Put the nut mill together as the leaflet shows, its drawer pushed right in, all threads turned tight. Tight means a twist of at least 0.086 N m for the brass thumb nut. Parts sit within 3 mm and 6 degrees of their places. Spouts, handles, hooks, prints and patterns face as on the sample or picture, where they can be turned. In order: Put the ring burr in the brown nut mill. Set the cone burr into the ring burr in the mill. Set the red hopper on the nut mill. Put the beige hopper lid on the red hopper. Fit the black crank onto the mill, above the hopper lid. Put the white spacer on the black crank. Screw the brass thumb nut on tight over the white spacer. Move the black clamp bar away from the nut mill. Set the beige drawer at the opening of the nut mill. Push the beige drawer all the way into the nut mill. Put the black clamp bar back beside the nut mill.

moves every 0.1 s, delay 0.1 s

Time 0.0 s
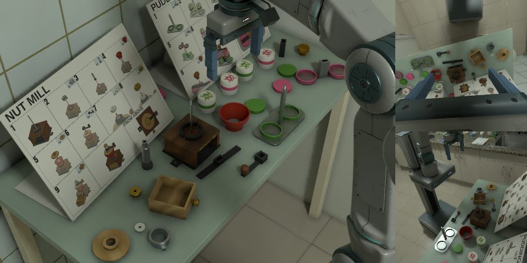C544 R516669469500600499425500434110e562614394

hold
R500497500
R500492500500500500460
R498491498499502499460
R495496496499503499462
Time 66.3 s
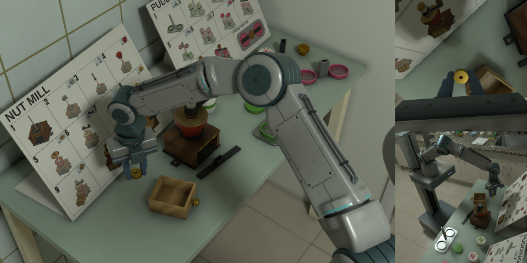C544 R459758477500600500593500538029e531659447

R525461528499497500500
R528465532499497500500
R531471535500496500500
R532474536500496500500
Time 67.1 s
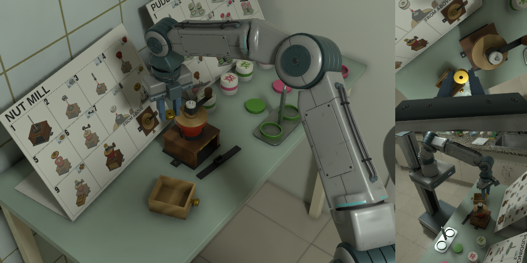C544 R483730504500600499588500547029e551652450

R525486528500497500500
R518495520500498500500
R510505512
R505509505
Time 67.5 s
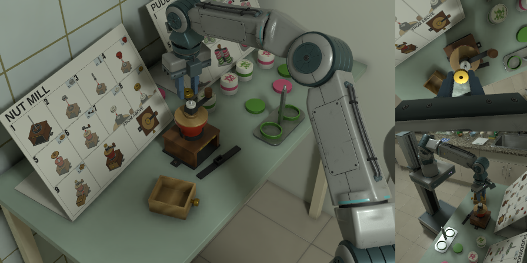C544 R492725514499600499586501550029e554654452

R501508501
hold
hold
hold
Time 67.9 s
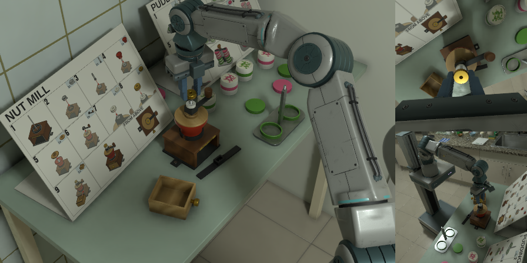C544 R493728515499600500586501551029e554655453

R500503500
R501507500
R501509500
R500508500
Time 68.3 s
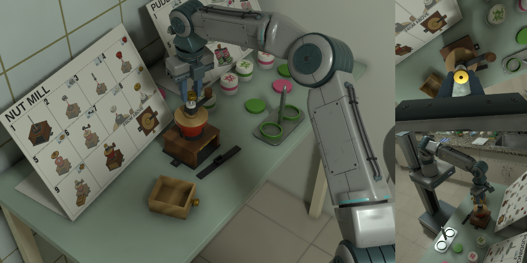C544 R493730515499600500586501551029e554655454

R500507500
R500506499
R500504500
hold
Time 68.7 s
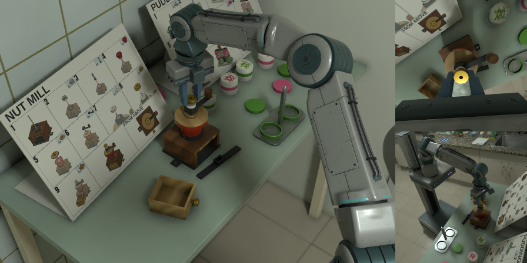C544 R493732515499600499586501551029e554656454

hold
R500502500500518500500
R500501500500537500500
R500501500500551500500
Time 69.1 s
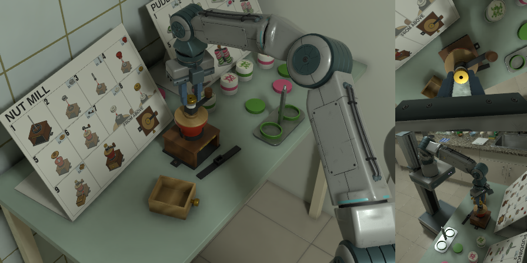C544 R493732515499600500596501530029e553655453

R500501500500556500500
R500501500500559500500
R500501500500559500500
R501501500499559500500
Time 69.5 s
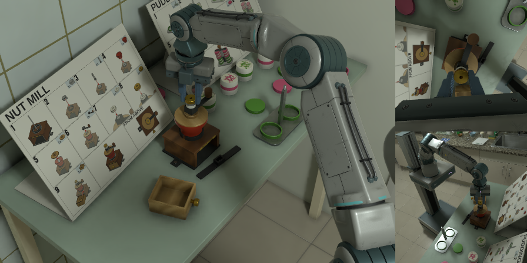C544 R493732515500600500593500462029e550653451

R501501500500558500500
R501501500500559500500
R500501500500559500500
R500501500500559500500
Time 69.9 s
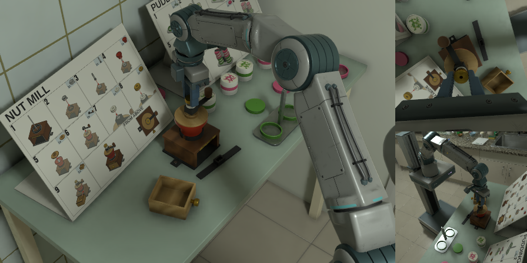C544 R493732515500600500527500404029e544650447

R500501500500559500500
R500501500500559500500
R500501500500559500500
R500501500500558500500e492499495
